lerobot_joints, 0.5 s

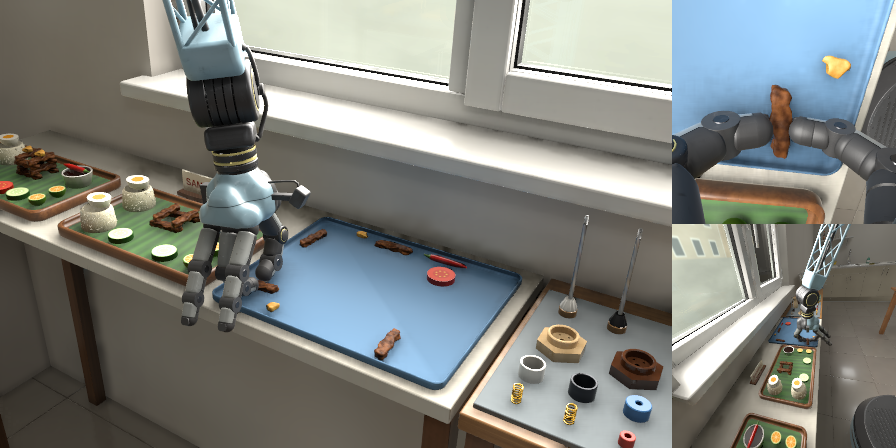R joints 29 52 15 110 -52 27 -152, 630 -221 813, -3 -16 -99, -100 -1 3, 11, tips 0 -21 158, 30 119 162, 0 14 160, -30 118 162. Torso joints 584. Camera -68 -688 1336, 80 39 -45, 45 -89 2
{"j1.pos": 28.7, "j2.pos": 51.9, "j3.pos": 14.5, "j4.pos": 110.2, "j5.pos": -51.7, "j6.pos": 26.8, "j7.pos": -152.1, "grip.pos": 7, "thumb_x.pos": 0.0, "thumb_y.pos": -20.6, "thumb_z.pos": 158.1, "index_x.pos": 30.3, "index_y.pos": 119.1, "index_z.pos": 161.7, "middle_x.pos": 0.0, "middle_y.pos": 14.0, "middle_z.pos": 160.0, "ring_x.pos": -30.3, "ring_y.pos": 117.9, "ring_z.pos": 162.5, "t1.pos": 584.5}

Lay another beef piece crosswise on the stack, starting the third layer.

{"j1.pos": 28.9, "j2.pos": 50.1, "j3.pos": 15.9, "j4.pos": 110.8, "j5.pos": -50.6, "j6.pos": 28.4, "j7.pos": -152.6, "grip.pos": 5, "thumb_x.pos": 0.0, "thumb_y.pos": -19.0, "thumb_z.pos": 157.3, "index_x.pos": 30.3, "index_y.pos": 115.5, "index_z.pos": 164.3, "middle_x.pos": 0.0, "middle_y.pos": 11.5, "middle_z.pos": 159.0, "ring_x.pos": -30.3, "ring_y.pos": 116.8, "ring_z.pos": 163.2, "t1.pos": 584.5}
